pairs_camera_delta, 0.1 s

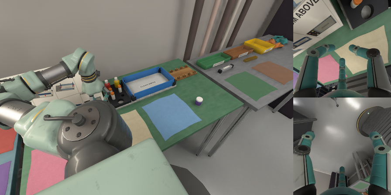R 466 508 -118, 0 71 71, -47 -62 62, 142, tips 0 -82 147, 71 41 147, -71 41 147. L -241 25 679, 1 70 71, 88 -34 33, 42, tips 0 29 146, 25 -14 147, -25 -14 146. Base. Head 62 45. Camera 618, 0 -71 -71

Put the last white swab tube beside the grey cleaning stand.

R: position x=+1 y=+0 z=+0 rotation rx=+0.0 ry=-0.1 rz=+0.0 | L: position x=-45 y=+18 z=-16 rotation rx=-0.3 ry=-0.1 rz=+0.1 grip=-1 thumb thumb_x=+0 thumb_y=+0 thumb_z=+0 index index_x=+0 index_y=+0 index_z=+0 middle middle_x=+0 middle_y=+0 middle_z=+0 | base forward=+0 left=+0 turn_left=+0.0
